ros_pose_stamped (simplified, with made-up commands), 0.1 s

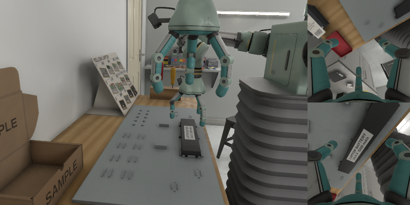R 390 -4 93, 0 0 -100, -100 0 0, 128, tips 0 -65 146, 65 38 143, -66 38 143. L 424 388 291, 0 0 -100, -5 -100 0, 108, tips 0 62 147, 54 -31 147, -54 -31 147. Base. Camera 450 828 376, 9 -96 -27, -99 -10 3
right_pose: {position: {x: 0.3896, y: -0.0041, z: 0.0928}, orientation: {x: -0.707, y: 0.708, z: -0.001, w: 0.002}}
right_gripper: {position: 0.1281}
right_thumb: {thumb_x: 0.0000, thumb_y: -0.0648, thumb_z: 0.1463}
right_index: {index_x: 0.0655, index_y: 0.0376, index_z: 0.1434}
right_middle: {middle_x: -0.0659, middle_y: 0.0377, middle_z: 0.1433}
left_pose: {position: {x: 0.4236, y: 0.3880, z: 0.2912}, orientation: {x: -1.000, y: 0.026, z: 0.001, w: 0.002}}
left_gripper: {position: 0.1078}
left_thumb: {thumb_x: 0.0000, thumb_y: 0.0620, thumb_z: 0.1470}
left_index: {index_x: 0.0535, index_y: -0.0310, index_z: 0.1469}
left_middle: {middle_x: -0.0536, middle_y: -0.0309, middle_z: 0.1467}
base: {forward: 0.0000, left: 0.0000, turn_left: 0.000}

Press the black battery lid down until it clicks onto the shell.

right_pose: {position: {x: 0.3965, y: -0.0178, z: 0.1494}, orientation: {x: -0.707, y: 0.708, z: -0.001, w: 0.001}}
right_gripper: {position: 0.1109}
right_thumb: {thumb_x: 0.0000, thumb_y: -0.0636, thumb_z: 0.1464}
right_index: {index_x: 0.0557, index_y: 0.0324, index_z: 0.1462}
right_middle: {middle_x: -0.0552, middle_y: 0.0315, middle_z: 0.1463}
left_pose: {position: {x: 0.4237, y: 0.3880, z: 0.2909}, orientation: {x: -1.000, y: 0.026, z: 0.002, w: 0.002}}
left_gripper: {position: 0.1093}
left_thumb: {thumb_x: 0.0000, thumb_y: 0.0625, thumb_z: 0.1470}
left_index: {index_x: 0.0543, index_y: -0.0316, index_z: 0.1468}
left_middle: {middle_x: -0.0543, middle_y: -0.0315, middle_z: 0.1466}
base: {forward: 0.0000, left: -0.0002, turn_left: 0.000}
